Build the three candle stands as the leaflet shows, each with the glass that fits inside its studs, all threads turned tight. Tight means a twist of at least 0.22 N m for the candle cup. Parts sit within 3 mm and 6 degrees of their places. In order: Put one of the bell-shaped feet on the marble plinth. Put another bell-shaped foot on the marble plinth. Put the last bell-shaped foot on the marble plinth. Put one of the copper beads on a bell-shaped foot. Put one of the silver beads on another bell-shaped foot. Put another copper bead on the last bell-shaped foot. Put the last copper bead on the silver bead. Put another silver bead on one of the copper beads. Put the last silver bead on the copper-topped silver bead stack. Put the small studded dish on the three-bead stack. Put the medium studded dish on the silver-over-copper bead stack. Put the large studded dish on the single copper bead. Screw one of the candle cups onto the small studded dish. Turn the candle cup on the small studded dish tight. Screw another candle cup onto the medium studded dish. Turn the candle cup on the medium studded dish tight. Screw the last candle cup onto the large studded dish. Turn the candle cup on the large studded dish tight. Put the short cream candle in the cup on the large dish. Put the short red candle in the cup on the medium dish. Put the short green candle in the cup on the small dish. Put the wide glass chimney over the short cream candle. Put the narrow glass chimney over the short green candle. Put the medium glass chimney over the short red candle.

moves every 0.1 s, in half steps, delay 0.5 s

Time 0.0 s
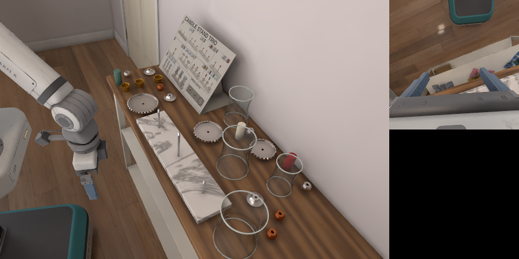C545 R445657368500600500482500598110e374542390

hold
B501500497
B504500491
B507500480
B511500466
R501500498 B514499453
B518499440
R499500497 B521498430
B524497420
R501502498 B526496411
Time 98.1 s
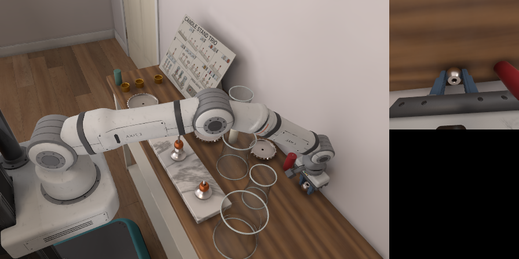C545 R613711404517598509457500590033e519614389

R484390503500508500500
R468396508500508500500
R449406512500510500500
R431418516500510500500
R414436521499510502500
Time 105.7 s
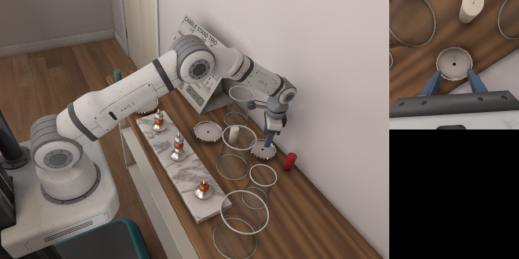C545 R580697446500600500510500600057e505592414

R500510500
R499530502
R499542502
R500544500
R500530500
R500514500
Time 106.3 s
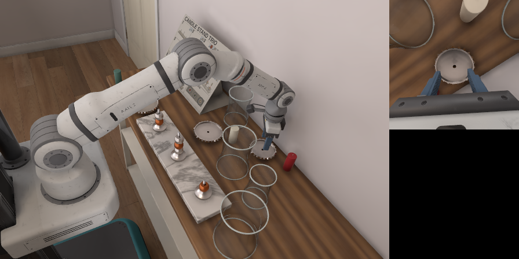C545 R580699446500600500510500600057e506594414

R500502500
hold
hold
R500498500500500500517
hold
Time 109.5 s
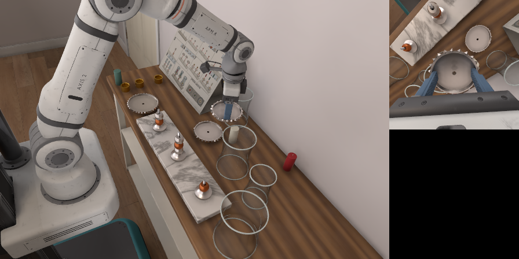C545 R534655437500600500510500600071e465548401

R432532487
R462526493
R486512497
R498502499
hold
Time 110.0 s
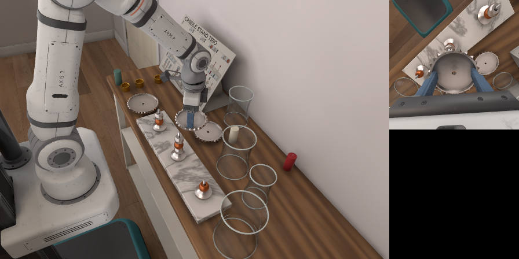C545 R505661432500600500510500600071e447540395

hold
hold
R500514500
R499528502
R499530502
R500526500
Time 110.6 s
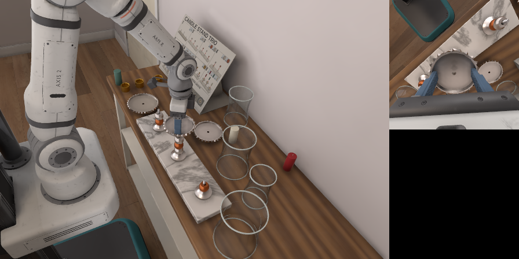C545 R498665430500600500510500600071e444540394

R499526497
R500528500
R500520500
hold
hold
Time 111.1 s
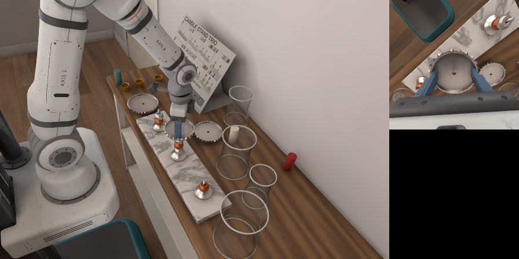C545 R498671430500600500510500600071e447541396

hold
R500500500500500500490
R500500500500500500490
R500500500500500500490
R500500500500500500491
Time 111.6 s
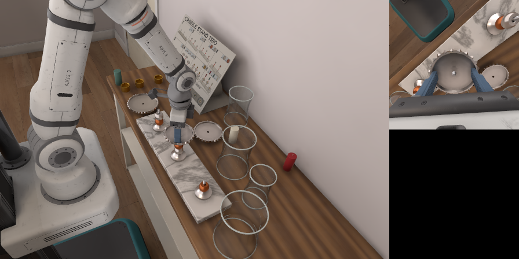C545 R498675430500600500510500600071e451542399

R500496500
R501476503
R506456506
R519452526
R537462547
R553482567
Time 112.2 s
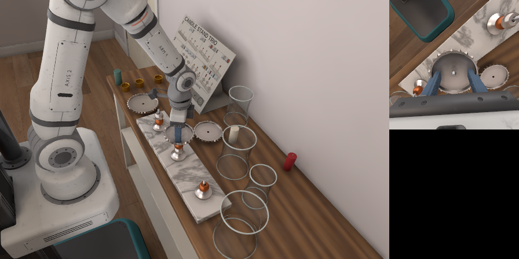C545 R498675430500600500510500600057e451542399

R559498574
R560512576
R560522576
R557536573
R553548567
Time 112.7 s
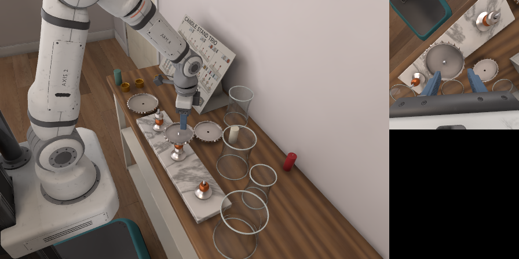C545 R503666438500600500510500600057e448541398

R544564556
R535578546
R525588532
R516590520
R507576509
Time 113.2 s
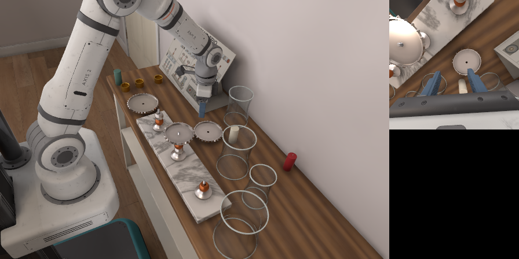C545 R519672458500600499510501600057e463551412

R503554503
R500528500
hold
hold
hold
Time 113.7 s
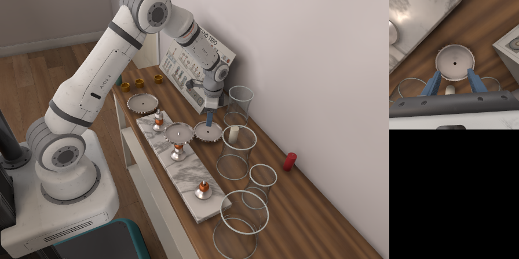C545 R526694467500600499510501600057e476566425

R500520500500500500516
R500538500
R500546500
R500538500
R500522500
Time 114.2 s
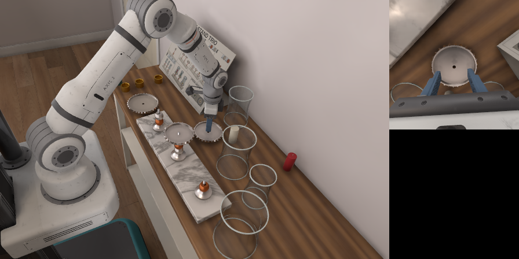C545 R526699467500600500510500600057e479570428

hold
R500500500
hold
R500500500500500500517
hold
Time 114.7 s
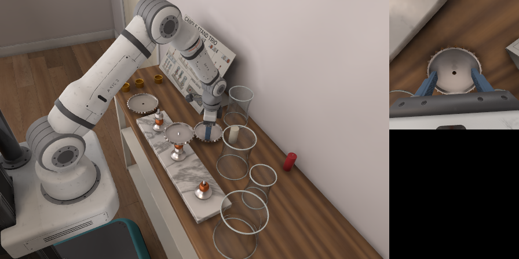C545 R526708467500600500510500600073e483575430

hold
hold
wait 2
R498496499
R498476499
R496450501
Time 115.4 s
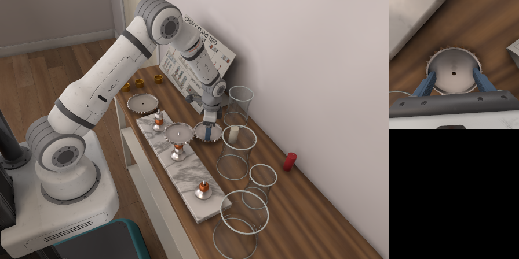C545 R527708468500600500510500600083e483576431

R487424500
R473412499
R458410500
R443416499
R432426500
R424436499
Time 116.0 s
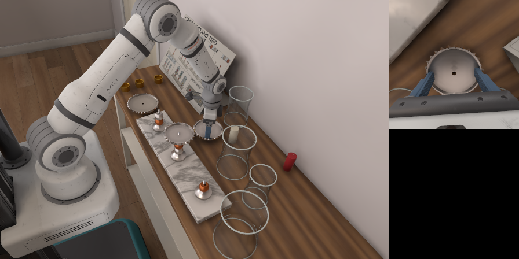C545 R526704468500600500510500600087e481573429

R415446500
R411452501
R409458500
R407464499
R409478500
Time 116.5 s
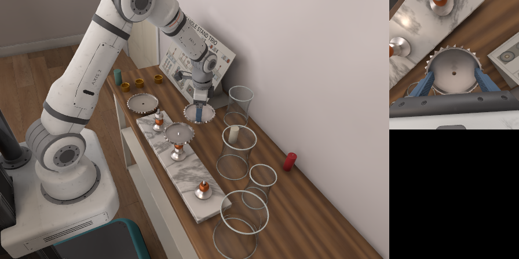C545 R514682467500600500510500600087e466557421

R417492501
R441512500
R466524499
R487520500
hold
